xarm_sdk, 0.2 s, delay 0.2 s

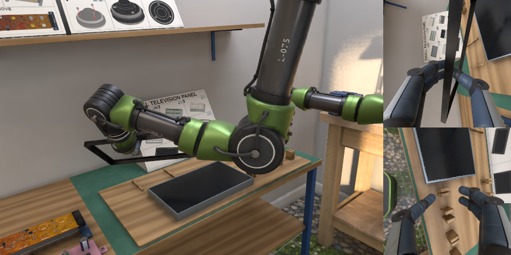R 487 34 106, 40 43 -81, 87 11 48, 44, tips 0 -31 146, 12 30 147, -12 30 147. L 497 453 255, 82 -42 -38, -37 11 -92, 0, tips 0 8 144, 12 -6 146, -12 -6 146. Base. Camera -316 576 556, 89 -32 -33, -36 -93 -6
right.set_servo_cartesian([486.9, 34.4, 105.9, 149.2, -19.2, 108.1])
right.set_gripper_position(296)
right.move_thumb(0.0, -31.1, 145.5)
right.move_index(11.5, 30.1, 146.6)
right.move_middle(-11.5, 29.7, 146.8)
left.set_servo_cartesian([496.9, 453.1, 255.2, -112.3, -3.9, -115.6])
left.set_gripper_position(0)
left.move_thumb(0.0, 8.2, 144.5)
left.move_index(11.5, -5.9, 145.6)
left.move_middle(-11.5, -5.6, 145.8)
base.move(0.0, 0.0, 0.0)

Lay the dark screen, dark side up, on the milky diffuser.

right.set_servo_cartesian([449.1, -18.7, 118.0, 137.5, -3.4, 105.4])
right.set_gripper_position(298)
right.move_thumb(0.0, -31.3, 145.6)
right.move_index(11.5, 29.4, 147.1)
right.move_middle(-11.5, 30.0, 146.8)
left.set_servo_cartesian([548.8, 358.4, 233.1, -119.0, -0.4, -97.1])
left.move_thumb(0.0, -16.6, 130.6)
left.move_index(11.5, 19.9, 128.7)
left.move_middle(-11.5, 21.4, 128.8)
base.move(0.1, -0.1, 0.0)
